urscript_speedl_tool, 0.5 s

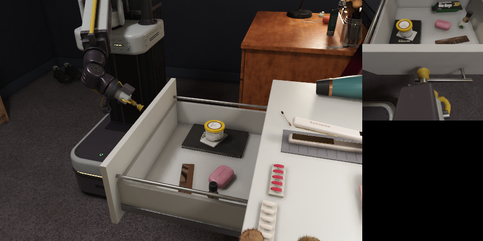R -152 537 953, 81 53 -25, -17 -19 -97, 40. Camera 687, -2 53 85, 100 4 0

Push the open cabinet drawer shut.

speedl(in_tool([-0.009, -0.002, 0.006, -0.01, 0.03, 0.00]), a=5)
rq_move(0)
